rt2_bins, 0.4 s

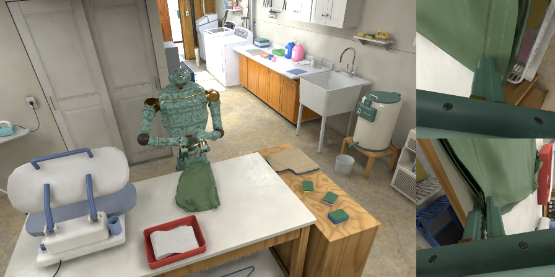R 467 -68 22, 87 1 -50, 50 0 87, 5. L 469 69 21, 63 -1 -78, -78 0 -63, 0. Base. Camera 2029 -193 1162, -85 16 -51, 23 97 -8

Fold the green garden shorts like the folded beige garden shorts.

0 130 128 129 128 128 128 255 128 128 128 128 128 128 255 128 128 128
